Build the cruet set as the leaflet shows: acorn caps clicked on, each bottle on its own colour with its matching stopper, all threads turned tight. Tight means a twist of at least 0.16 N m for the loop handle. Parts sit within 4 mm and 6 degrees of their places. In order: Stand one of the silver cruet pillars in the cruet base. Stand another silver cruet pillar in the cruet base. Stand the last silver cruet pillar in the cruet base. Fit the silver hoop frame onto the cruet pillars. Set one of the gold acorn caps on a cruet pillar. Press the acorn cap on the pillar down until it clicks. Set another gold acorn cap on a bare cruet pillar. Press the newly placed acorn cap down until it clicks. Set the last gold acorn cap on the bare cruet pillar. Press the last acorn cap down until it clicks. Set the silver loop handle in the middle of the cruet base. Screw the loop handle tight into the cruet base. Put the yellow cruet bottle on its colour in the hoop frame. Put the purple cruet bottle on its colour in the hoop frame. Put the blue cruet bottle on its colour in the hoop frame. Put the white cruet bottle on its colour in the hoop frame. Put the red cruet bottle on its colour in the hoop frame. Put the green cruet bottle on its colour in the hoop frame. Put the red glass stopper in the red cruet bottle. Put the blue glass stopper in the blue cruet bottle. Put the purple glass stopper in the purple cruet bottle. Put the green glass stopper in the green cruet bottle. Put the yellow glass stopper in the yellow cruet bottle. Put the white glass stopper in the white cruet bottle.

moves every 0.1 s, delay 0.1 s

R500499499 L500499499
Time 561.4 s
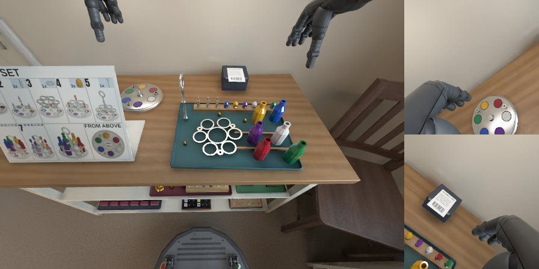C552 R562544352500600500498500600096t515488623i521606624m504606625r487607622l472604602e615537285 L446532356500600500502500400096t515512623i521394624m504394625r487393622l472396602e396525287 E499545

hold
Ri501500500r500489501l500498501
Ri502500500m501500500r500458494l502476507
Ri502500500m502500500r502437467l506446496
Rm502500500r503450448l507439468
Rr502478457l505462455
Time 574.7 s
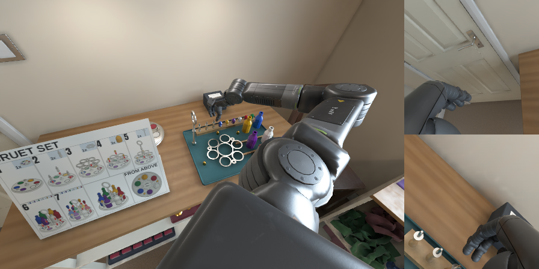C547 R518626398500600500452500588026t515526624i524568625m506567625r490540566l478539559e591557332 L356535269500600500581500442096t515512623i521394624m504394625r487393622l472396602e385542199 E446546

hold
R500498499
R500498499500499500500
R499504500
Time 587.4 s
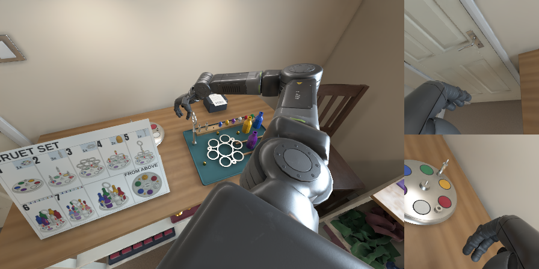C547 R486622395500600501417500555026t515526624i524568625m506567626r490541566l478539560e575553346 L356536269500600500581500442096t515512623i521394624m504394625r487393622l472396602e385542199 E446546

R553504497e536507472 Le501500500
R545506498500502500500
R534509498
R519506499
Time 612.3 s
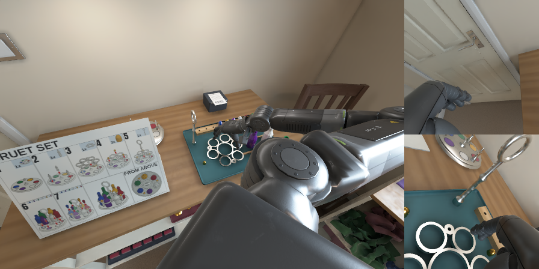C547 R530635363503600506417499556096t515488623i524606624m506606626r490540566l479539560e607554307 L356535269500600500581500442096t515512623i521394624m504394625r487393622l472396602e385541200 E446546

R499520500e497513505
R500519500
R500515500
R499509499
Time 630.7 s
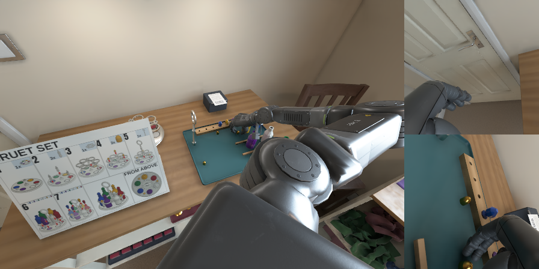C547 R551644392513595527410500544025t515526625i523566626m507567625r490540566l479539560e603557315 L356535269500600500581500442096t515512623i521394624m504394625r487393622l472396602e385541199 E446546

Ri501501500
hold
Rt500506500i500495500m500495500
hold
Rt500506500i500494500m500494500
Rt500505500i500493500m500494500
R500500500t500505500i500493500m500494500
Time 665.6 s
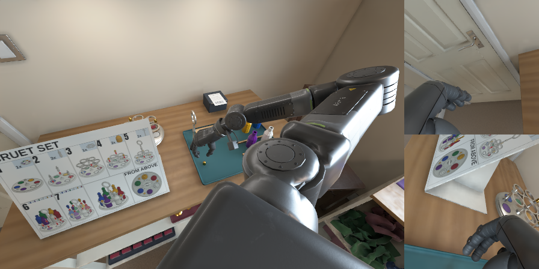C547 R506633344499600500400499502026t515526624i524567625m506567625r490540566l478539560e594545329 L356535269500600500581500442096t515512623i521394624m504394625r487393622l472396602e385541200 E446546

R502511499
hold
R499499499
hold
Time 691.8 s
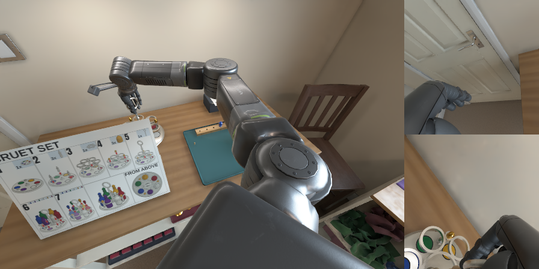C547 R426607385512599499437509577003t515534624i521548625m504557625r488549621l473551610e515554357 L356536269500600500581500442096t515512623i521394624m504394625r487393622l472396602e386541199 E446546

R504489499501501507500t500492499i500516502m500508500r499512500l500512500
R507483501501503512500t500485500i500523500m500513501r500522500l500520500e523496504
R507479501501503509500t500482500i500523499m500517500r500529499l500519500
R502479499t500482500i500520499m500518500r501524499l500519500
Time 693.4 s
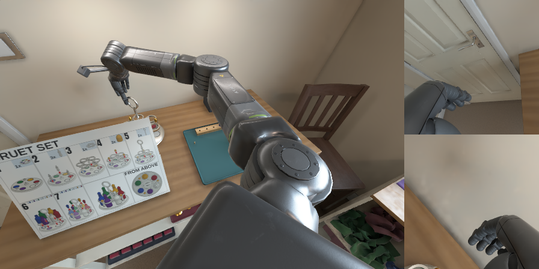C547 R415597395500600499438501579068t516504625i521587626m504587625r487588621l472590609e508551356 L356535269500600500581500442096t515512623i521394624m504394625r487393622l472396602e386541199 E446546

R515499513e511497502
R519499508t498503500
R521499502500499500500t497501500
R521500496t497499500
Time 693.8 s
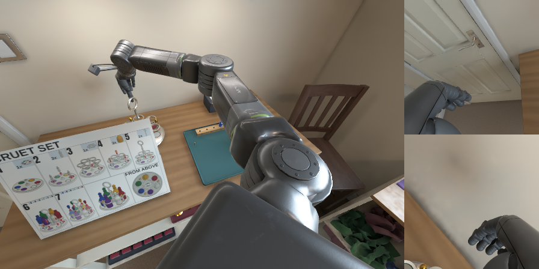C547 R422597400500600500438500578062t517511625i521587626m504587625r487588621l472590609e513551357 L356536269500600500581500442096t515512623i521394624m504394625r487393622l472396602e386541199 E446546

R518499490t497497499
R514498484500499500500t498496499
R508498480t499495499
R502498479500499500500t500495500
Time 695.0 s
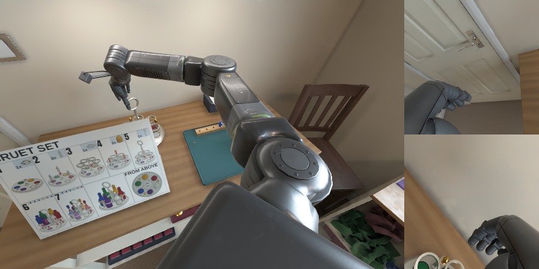C547 R416597388500600500435500576070t515502624i521587626m504587625r487588621l472590609e511552357 L356535269500600500581500442096t515512623i521394624m504394625r487393622l472396602e385541199 E446546

R493499516500499501500
R498499518t501505500e492498498
R505499519t499505500
R510498516t498505500
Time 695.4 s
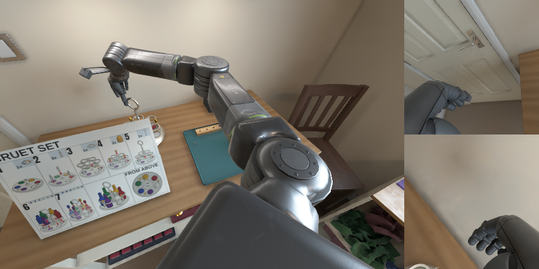C547 R415598396500600499434500575067t518505625i521587626m504587625r487588621l472590609e508552356 L356536269500600500581500442096t515512623i521394624m504394625r487393622l472396602e386541199 E446546

R515499513501499500500t497505500
R518499508
R521499502500499500500t496501499
R521499496t496499499
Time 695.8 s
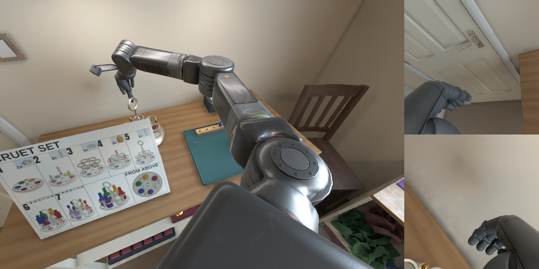C547 R421597400500600500433500575061t517511625i521587626m504587625r487588621l472590609e514552357 L356536269500600500581500442096t515512623i521394624m504394625r487393622l472396602e386541199 E446546

R518499490500499500500t496496499
R514499486t497495500
R507499488t499495500
Rt500495500
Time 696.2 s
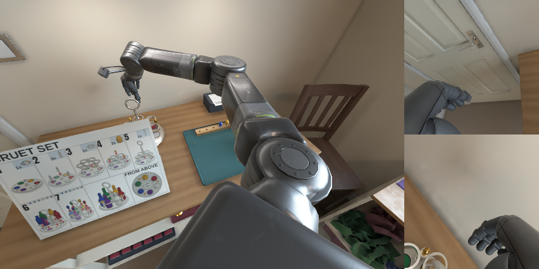C547 R427598396500600500433500574063t512509624i521587626m504587625r487588621l472590609e521552358 L356535269500600500581500442096t515512623i521394624m504394625r487393622l472396602e385541199 E446546

Rt501495500
Rt502496500
hold
Rt503497500
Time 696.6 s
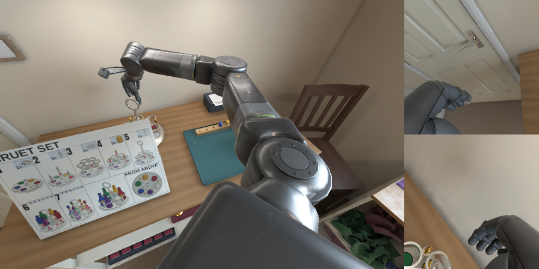C547 R427598396500600500433500574066t513506624i521587626m504587625r487588621l472590609e521552358 L356536269500600500581500442096t515512623i521394624m504394625r487393622l472396602e386541199 E446546

hold
Rt503498500
hold
R501498497t503499501
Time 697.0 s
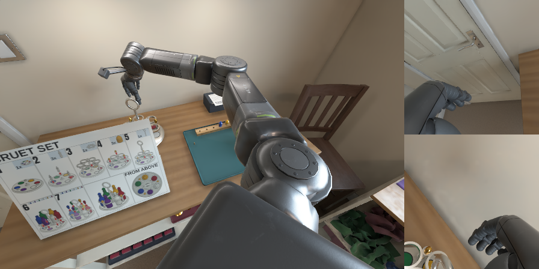C547 R427598396500600500433500574067t514505624i521587626m504587625r487588621l472590609e521552358 L356536269500600500581500442096t515512623i521394624m504394625r487393622l472396602e385541199 E446546

R501498490t503500501
R500498483500499500500
R496498480
R492499482e495497499
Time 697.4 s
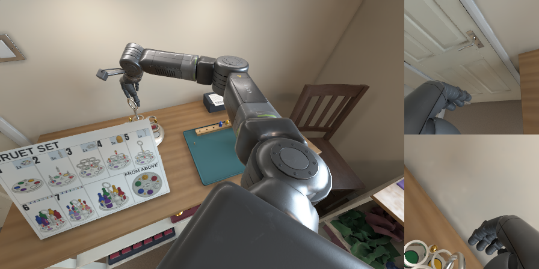C547 R426598391500600500432500573066t515506625i521587626m504587625r487588621l472590609e522553359 L356536269500600500581500442096t515512623i521394624m504394625r487393622l472396602e385541199 E446546

R486499485
R483498490500499500500t502500499
R481498495
R481498501
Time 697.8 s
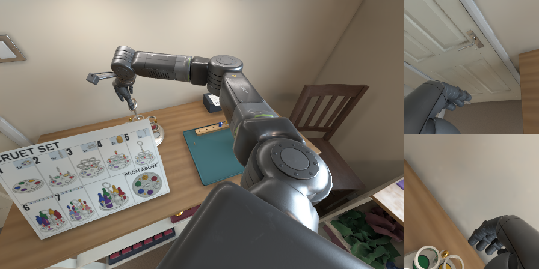C547 R420598387500600500431500572068t515504624i521587626m504587625r487588621l472590609e515552358 L356536269500600500581500442096t515512623i521394624m504394625r487393622l472396602e385542199 E446546

R483498508t502502500
R487499512500499500500t502503500
R493499516t501504500
R498499518t500505501
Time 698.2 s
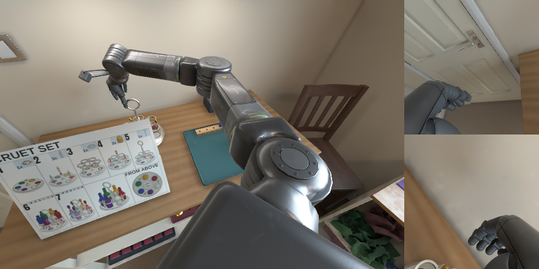C547 R414598391500600499430501572068t518504624i521587626m504587625r487588621l472590609e508552356 L356536269500600500581500442096t515512623i521394624m504394625r487393622l472396602e386542199 E446546

R504498518t499505501
R509498516501499500500t498505501
R515499513t497504500
R519500509500499500500t496502500
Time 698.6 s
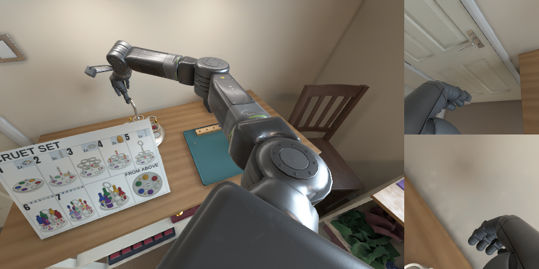C547 R417598398500600500430500571063t518509625i521587626m504587625r487588621l472590609e509553356 L356536269500600500581500442096t515512623i521394624m504394625r487393622l472396602e386542199 E446546

R521500502t495500499
R521499496t496498499
R519499490500499500500t497496499e522497504
R514499485t498495500
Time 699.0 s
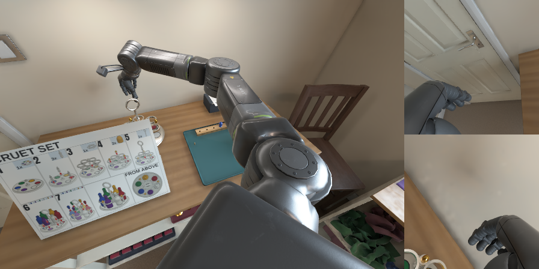C547 R425598398500600500429500571061t513511624i521587626m504587625r487588621l472590609e518552358 L356536269500600500581500442096t515512623i521394624m504394625r487393622l472396602e385541199 E446546

R508499480500499500500t500494500
R502498479
R497498480500499500500t502495500
R491498481
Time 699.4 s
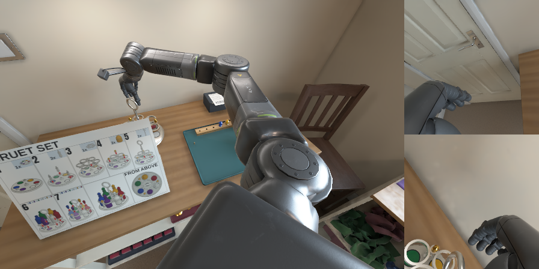C547 R426597390500600500428500570066t512506624i521587626m504587625r487588621l472590609e522552359 L356535269500600500581500442096t515512623i521394624m504394625r487393622l472396602e385541199 E446546

R486498485500499500500t503497500
R483499489t504499500
R481499495500499500500
R481498501t504501501
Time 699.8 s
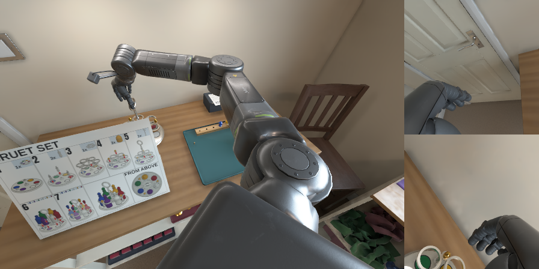C547 R420597386500600500427500569070t514502624i521587626m504587625r487588621l472590609e516552358 L356535269500600500581500442096t515512623i521394624m504394625r487393622l472396602e385541199 E446546

R483498508t504503501
R487498512
R492499516501499501500t502505500
R498499518t500506500
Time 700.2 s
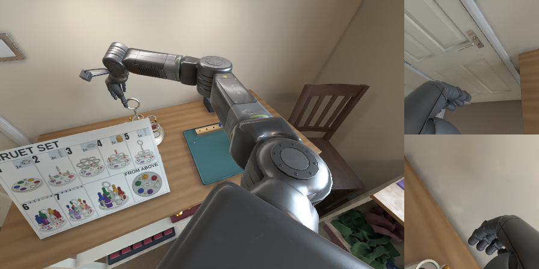C547 R414597391500600500427500568069t518503625i521587626m504587625r487588621l472590609e509552356 L356535269500600500581500442096t515512623i521394624m504394625r487393622l472396602e386541199 E446546

R505499518t499506500
R510498516500499500500t498505500
R514499513t497504500e508497502
R518499509t496502500
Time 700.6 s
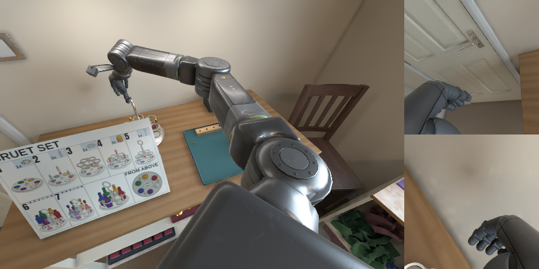C547 R416597398500600500426500567063t519509625i521587626m504587625r487588621l472590609e510552357 L356535269500600500581500442096t515512623i521394624m504394625r487393622l472396602e386541199 E446546

R521499502t495500500
R521499496500499500500
R519500490t496497500
R515499485500499500500t498496499
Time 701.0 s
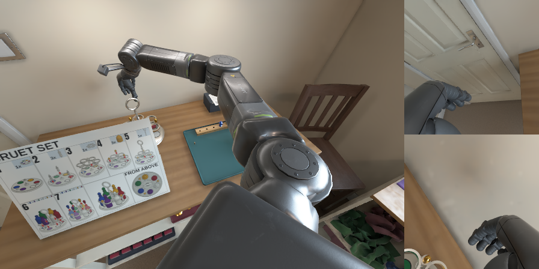C547 R424597397500600500426500567061t513511625i521587626m504587625r487588621l472590609e519552358 L356535269500600500581500442096t515512623i521394624m504394625r487393622l472396602e386541199 E446546

R508499481500499500500t500495499
R502498479t501495500
R496498479500499500500t502495500
R492498481t502496500
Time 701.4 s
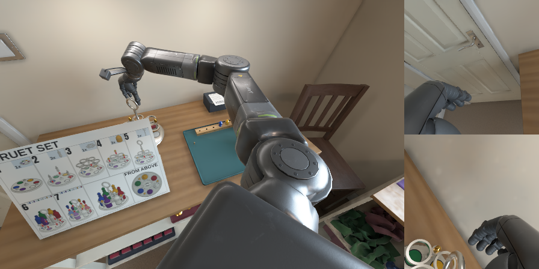C547 R426597390500600500425500566065t512507624i521587626m504587625r487588621l472590609e522552359 L356535269500600500581500442096t515512623i521394624m504394625r487393622l472396602e385541199 E446546

R494499488t503497500
Rt504498500
R500498499500500500500
R500498499t504501500
Rt502501501i500498500m500497500r500497500l500499500
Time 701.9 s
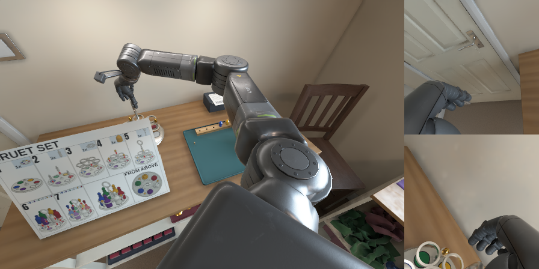C547 R424597387500600500424500565069t514503624i521587626m504587625r487588621l472590609e521552359 L356535269500600500581500442096t515512623i521394624m504394625r487393622l472396602e386541199 E446546

R501498497t501502501i500493500m500492500r500491500l500493500
R502498496t500504501i500501500m501500500r500495500l500495500
R504499497t501517500i500496500m500499500
R504499497t503536495i500487499m500495499
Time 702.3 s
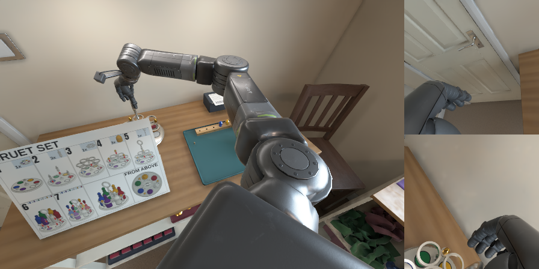C547 R425597387500600500424500565064t514505625i521585626m504584625r487582621l473584609e522552359 L356535269500600500581500442096t515512623i521394624m504394625r487393622l472396602e386541199 E446546

R504499497t505552484i499475496m500488497
R503498496t507551477i499470492m501480496r500498500l500498500
R502498496t500480503i501506501m500499501r500495500l500495500
R500495497500501501500t499463509
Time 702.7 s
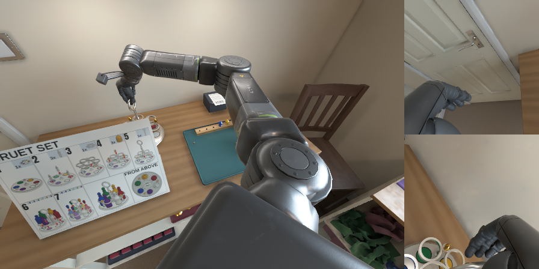C547 R427598385500600500424500565000t517550615i520559621m504568622r487581621l473582609e524553359 L356535269500600500581500442096t515512623i521394624m504394625r487393622l472396602e385541199 E446546

R499495498500508500500t499458507i501516503
R501498499500515499500t499485502
R501499499501518500500t500502500
R501499499501519500500t500508500e489495499
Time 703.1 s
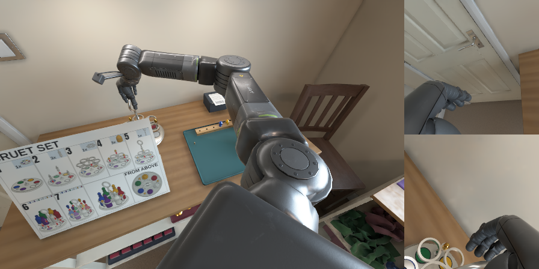C547 R427597385500600500434500576051t515510625i521576625m504576625r487577621l472579609e522552359 L356535269500600500581500442096t515512623i521394624m504394625r487393622l472396602e386541199 E446546

R500499499500519500500
R500498499500519500500
R500498499500519500500
R500499499500519500500
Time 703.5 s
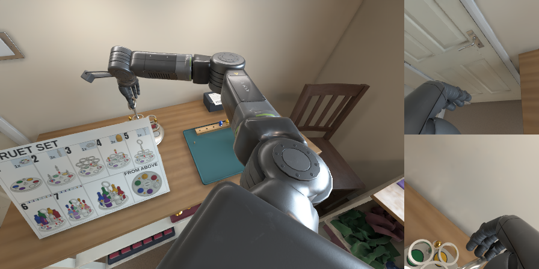C547 R427596385499600500458500591045t515516625i521576625m504577625r487577621l472579609e517550358 L356534269500600500581500442096t515512623i521394624m504394625r487393622l472396602e386541199 E446546

R501499499500519499500t500501500
R501499499500519499500
R501499500500519500500m500499500r500498500l500498500
R501499499500519500500t502507499i500497500m500497499r500495500l500495500
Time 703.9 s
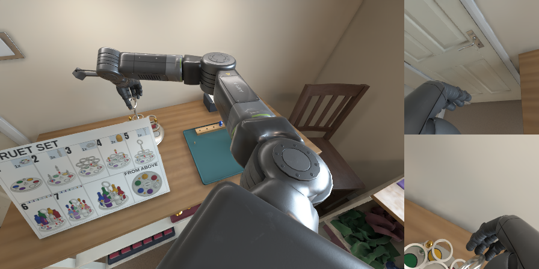C547 R427596385500600500481500598047t514516625i521576625m504579625r487577621l472579609e512550357 L356535269500600500581500442096t515512623i521394624m504394625r487393622l472396602e386541199 E446546

R501499499500519500500t503512498i500495499m500495499
R499499499500518500500t504517497i500493499m500493499e481497494
R498498500500516500500t505515498
R498498500501514500500t507511499i500499500m500495499
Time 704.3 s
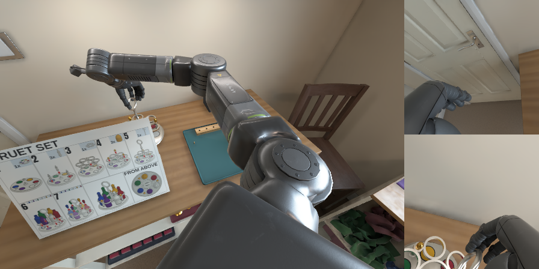C547 R427597386500600499511501599042t510518624i521571624m504580625r487572621l472574609e503550354 L356534269500600500581500442096t515512623i521394624m504394625r487393622l472396602e385541199 E446546

R499498501501513500500t508508499i500502500m500496499
R499498501500512500500t509506500i500504501
R499498501500509500500t508504500i499504501m500497500
R499498501500506501500t508503501m500498500
